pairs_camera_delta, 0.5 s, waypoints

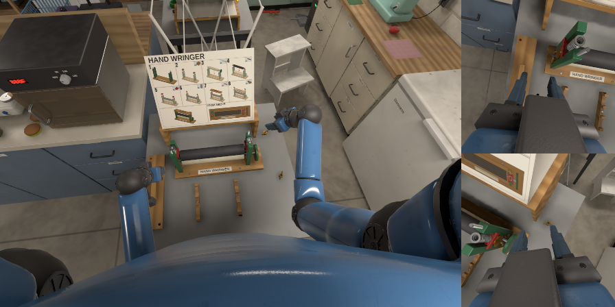R 183 -134 895, -35 -4 94, 70 -67 24, 49. L -293 70 808, -6 -5 100, 99 -10 5, 44. Base. Head -7 62. Camera 930, 0 -47 -88

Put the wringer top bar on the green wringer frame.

R: position x=+0 y=+0 z=+0 rotation rx=+0.0 ry=+0.0 rz=-0.1 | L: position x=-49 y=+83 z=+58 rotation rx=-1.1 ry=+0.1 rz=+0.0 | base forward=+0 left=+0 turn_left=+0.0
